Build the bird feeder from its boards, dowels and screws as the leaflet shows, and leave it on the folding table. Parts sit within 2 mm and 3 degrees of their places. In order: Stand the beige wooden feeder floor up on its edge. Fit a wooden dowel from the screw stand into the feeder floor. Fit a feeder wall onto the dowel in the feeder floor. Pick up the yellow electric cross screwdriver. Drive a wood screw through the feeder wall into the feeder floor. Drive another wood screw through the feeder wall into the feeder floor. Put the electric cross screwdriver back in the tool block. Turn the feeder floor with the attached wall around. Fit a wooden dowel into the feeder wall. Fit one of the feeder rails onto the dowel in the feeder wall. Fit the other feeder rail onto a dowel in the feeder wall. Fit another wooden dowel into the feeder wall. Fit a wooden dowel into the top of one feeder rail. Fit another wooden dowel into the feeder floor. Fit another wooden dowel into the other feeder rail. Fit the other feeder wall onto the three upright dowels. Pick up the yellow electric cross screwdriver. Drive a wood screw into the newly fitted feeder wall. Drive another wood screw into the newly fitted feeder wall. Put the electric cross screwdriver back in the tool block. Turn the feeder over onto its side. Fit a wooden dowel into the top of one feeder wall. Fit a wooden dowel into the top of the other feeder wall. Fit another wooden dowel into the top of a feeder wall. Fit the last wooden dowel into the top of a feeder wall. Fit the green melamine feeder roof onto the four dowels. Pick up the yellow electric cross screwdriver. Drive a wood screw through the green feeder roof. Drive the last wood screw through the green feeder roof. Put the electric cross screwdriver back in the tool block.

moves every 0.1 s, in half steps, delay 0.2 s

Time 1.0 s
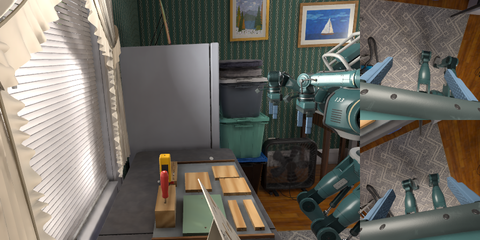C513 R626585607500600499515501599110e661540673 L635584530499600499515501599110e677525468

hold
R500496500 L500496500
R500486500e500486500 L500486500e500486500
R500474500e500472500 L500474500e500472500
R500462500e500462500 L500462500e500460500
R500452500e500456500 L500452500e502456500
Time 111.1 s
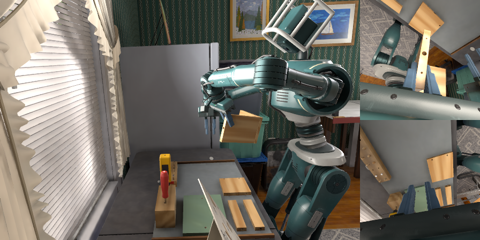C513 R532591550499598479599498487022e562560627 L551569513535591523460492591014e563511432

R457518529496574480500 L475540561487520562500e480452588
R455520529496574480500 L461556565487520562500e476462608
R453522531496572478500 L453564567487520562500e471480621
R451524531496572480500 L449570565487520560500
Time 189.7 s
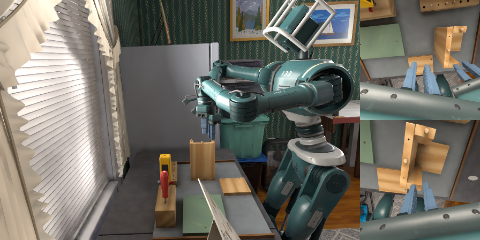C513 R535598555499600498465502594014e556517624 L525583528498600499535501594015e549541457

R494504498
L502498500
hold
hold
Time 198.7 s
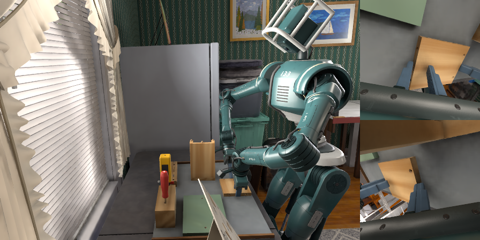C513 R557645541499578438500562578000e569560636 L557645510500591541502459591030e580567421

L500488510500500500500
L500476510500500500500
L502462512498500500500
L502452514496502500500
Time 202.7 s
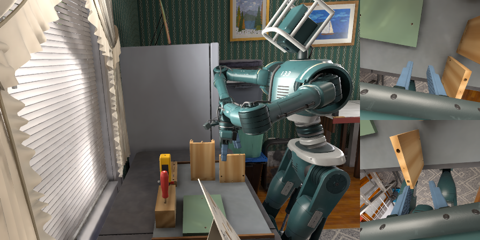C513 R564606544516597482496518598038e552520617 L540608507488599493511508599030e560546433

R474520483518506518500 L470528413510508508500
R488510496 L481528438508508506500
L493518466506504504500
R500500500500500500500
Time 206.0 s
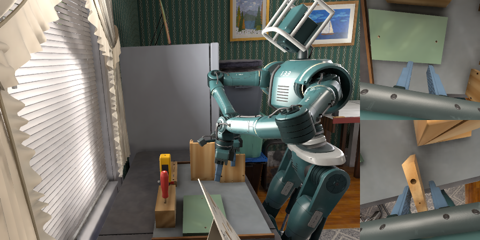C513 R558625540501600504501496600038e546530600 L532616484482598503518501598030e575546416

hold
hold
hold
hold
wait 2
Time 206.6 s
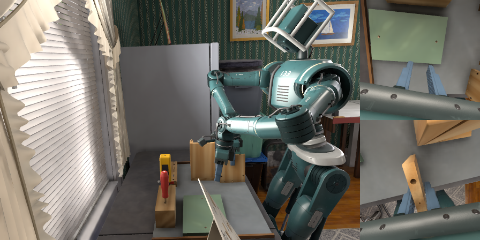C513 R557625540501600504501496600017e546530600 L532616484482598503518501598030e575546416

hold
hold
R500488500 L498490522498506498470
R500474500500502500500 L493476548498512498500
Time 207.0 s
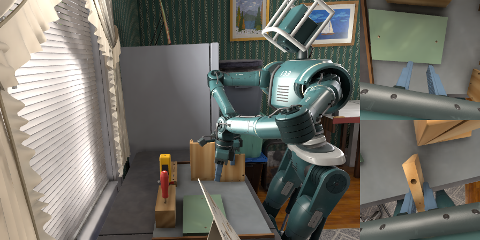C513 R557625540501600504501496600014e546530600 L532616484482598503518501598030e575546416

R502444502494510494500e507464524 L488462578498518496500
R502416504488520488500e515452552 L488452596496520494500e432484573
R502394512482534480500e526452585 L488446608496524492500e428478588
R503390524479546474500e540464607 L486444612496524492500e434476595
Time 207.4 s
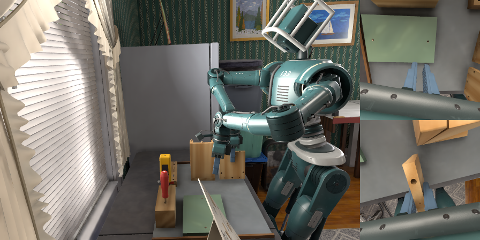C513 R558617540503600501506498600014e548523605 L530610495484599503527501596004e564545426

R501404544477552467500e557484625 L488448608496524492500e446480597
R497416562475558461500e573500634 L488448608496524492500e450474603
R490436576477560458500 L486446610498524494500
R488454584479560456500 L486446610498524494500
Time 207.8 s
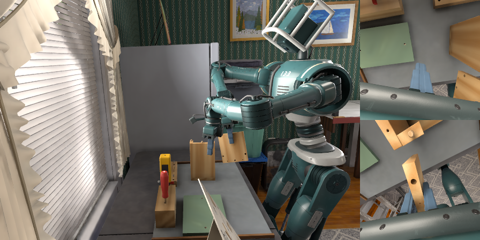C513 R558596547520596482539509592014e559518631 L528599518491600502544502590000e552539447

R486472588483558454500 L488446608496524492500
R482484590485556452500 L488448604496524492500
R478494584487554450500 L490458584498518496500
R474498577487554448500 L493470560500512498500
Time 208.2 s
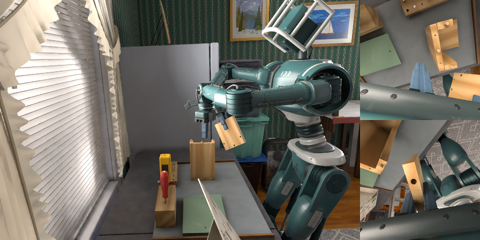C513 R555587562535584459573503569014e574523648 L525589538496600500557502582000e547535465

R470502571487552446500 L495484532500508498500
R469506563489550446500e522518514
R467508553489550444500e510512508
R465510543489548444500
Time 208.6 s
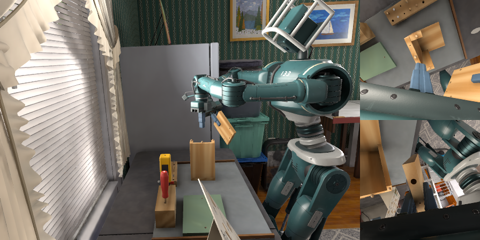C513 R549587581543561433590473533014e586531656 L524582552499600499566501576000e547532481

R461510529489546442500
R460508517489546442500
R458508501489546440500
R458508487487544440500 L500500500
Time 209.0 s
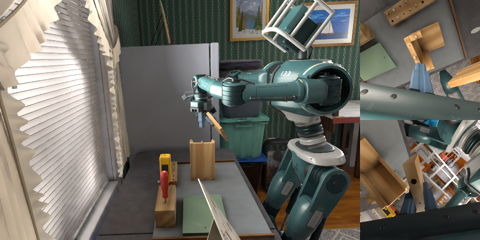C513 R542589590537537415578437506014e585535656 L523582552499600499566501576000e547532480

R459506469485544440500
R457502453485544440500
R457498433483542440500e486514490
R462498419483540442500
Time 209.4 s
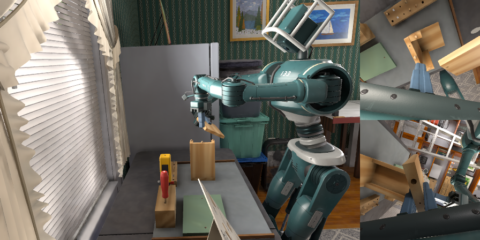C513 R533591586518516403543410493014e583540654 L523582552499600499565501576000e547532481

R472510427487534452500
R481520448491524468500
R489522472494512484500
R496518488
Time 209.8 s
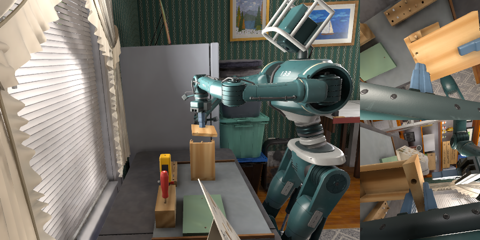C513 R526591572497504400507400496014e581543652 L523582552499600499565501576000e547532481

hold
hold
hold
R500502500498500502500 L500512500
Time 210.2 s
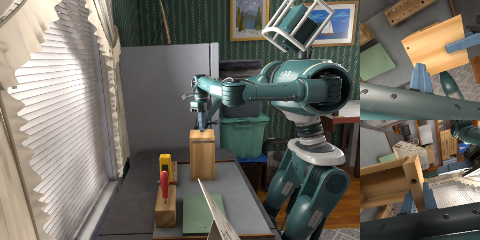C513 R525595569492502400500400498014e580546651 L523582552499600499566501576000e547532481

R500504500 L500524500
R500506500 L500538500
R500506500498500500500 L498546500
R500508500 L498544498500498500500
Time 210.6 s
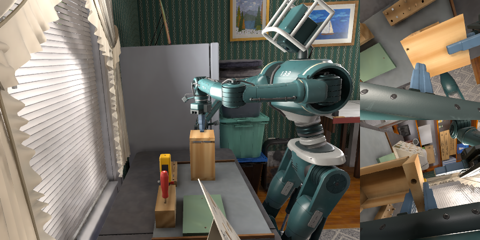C513 R525596569492501400500400499014e580546650 L523587552499600499566501576000e547534480

R500506500 L500534498e500508498
L500520500e500504500
L500512500
R500506500 L500510500
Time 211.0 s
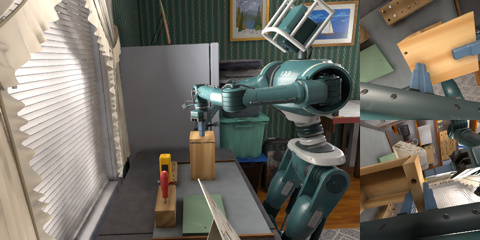C513 R525597569492500400500400500014e579548650 L523594552499600499565501576000e547537480

R500510500 L500512500
L500516500
L500522500
L500530500500500500500
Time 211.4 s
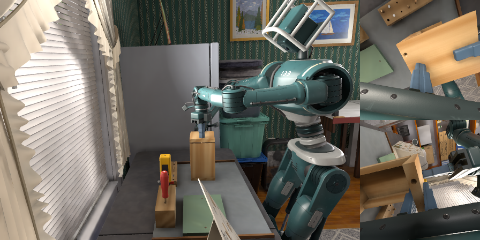C513 R525598569492500400500400500014e579548650 L523596552499600499565501576000e547538480

L500538500
R500504498 L500544500
R500502498 L500550500
L500554500
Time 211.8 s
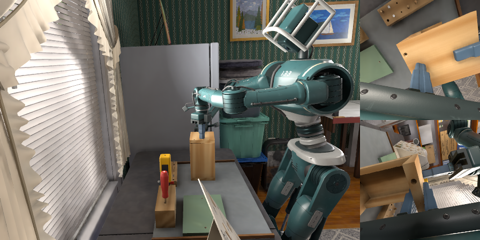C513 R525598569491501400500400499014e579548649 L523596552498600500565501576000e548539480

R496502502 L496502502500500500510
L496502502500500500505
hold
R498502502500502500500
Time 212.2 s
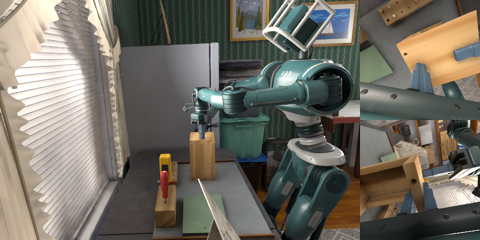C513 R524599569492500400500400500014e579548649 L523596552498600499565502576004e548539481

hold
R498502502
L500492496500500498500
L500476494498500498540
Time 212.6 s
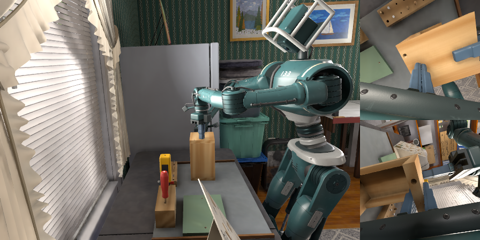C513 R525599569492500400500400500014e579548649 L523596552498600500565502576000e548539480

L487464472500492502540
L467464441504482510540
L450478413506472514540
L442490399506466518540e506490404
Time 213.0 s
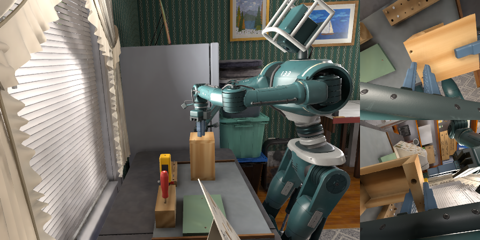C513 R524599569492500400500400500014e579548649 L521592548497600500562502578020e547537478

L440500393508464518535e514494398
L440502391508464518500e520500404
L438502389506464518500e524500412
L438500391506464520500
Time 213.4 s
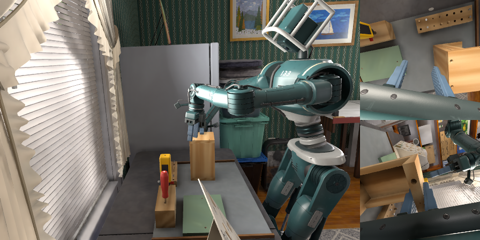C513 R524599569492500400500400500014e579548649 L508590524482598503538504592060e550536454

L438500393506466520500
L438500391506466520500
L448500407506470516500
L462500427504476512500
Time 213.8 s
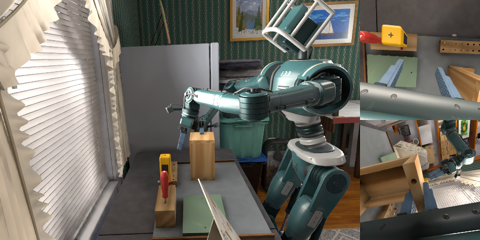C513 R524599569492500400500400500014e579548649 L496590504469595501516504599068e554536441

L477502457502486508500
L490502484
hold
hold
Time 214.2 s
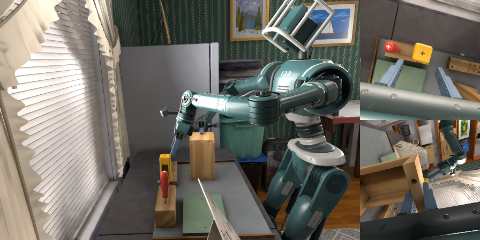C513 R524599569492500400500400500014e579548649 L489590491462592499501501600068e559538433

hold
hold
hold
L498502502
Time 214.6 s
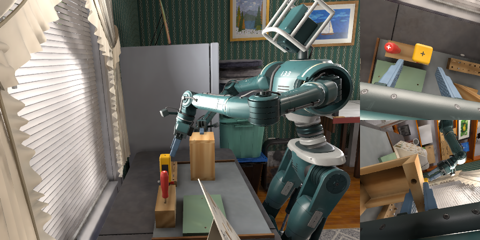C513 R524599569492500400500400500014e579548649 L489590491462592499501502600068e559538433

hold
hold
L500500500
hold
L496508500500502500500
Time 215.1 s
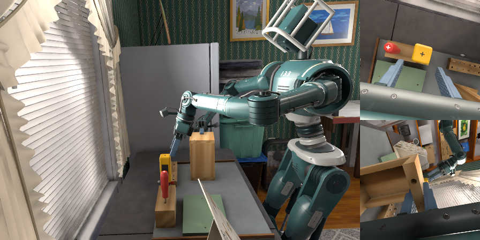C513 R524599569492500400500400500014e579548649 L489590491462592499502502600068e558538433

L492518498500504500500
L486536498500506500500e496510508
L478554500e496518512
L474568501e494524518
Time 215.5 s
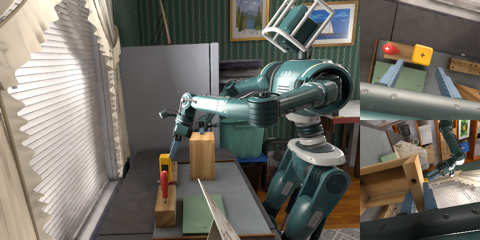C513 R524599569492500400500400500014e579548649 L488592491462592500503502600068e558538433

L474570501
L474562501
L478550500
L486536500
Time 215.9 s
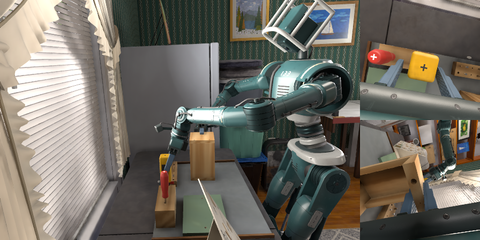C513 R524599569492500400500400500014e579548649 L483606491462593500505502600068e557543437

L492522502
L496510502
hold
hold
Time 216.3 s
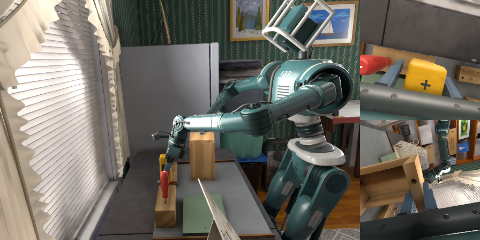C513 R524599569492500400500400500014e579548649 L480613491462593500505502600068e556547441

L498500500500500500460
L498500500500500500460
L500500500500500500460
L500500500500500500460
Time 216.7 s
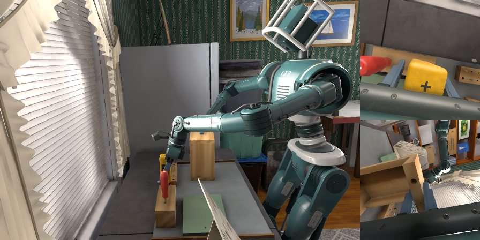C513 R524599569492500400500400500014e579548649 L480613491462593500505502600057e556547441

L500500500500500500460
L500502500500500500490
L500502500500500500490
L500502500500500500490
hold
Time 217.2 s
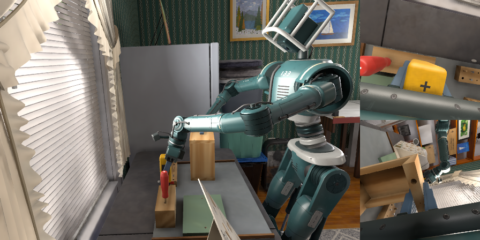C513 R524599569492500400500400500014e579548649 L480613491462592501505501600042e556548441

hold
hold
hold
hold
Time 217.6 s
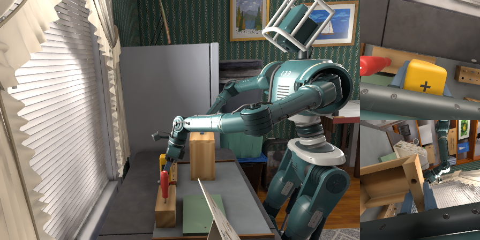C513 R524599569492500400500400500014e579548649 L480613491462592501505501600042e556548441

hold
L500492500
L500480500
L498456500
L498438500
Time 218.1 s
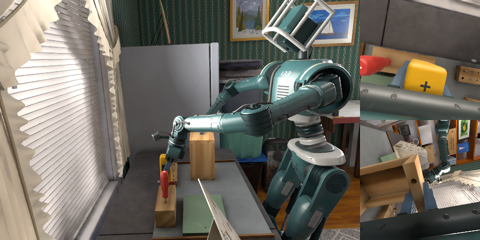C513 R524599569492500400500400500014e579548649 L480612491462592501505501600042e556547440

L498424500
L500422502
L500428510500502500500e494460500
L497444524500504500500
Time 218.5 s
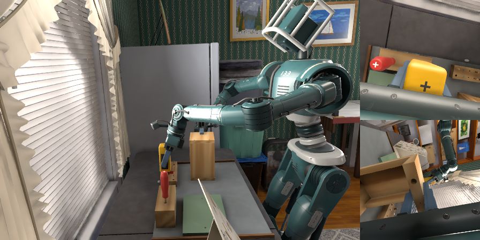C513 R524599569492500400500400500014e579548649 L480597491462592500505502600042e556541439

L497472564500510500500
L496500604500516500500
L495516626500518500500
L493516630500518500500
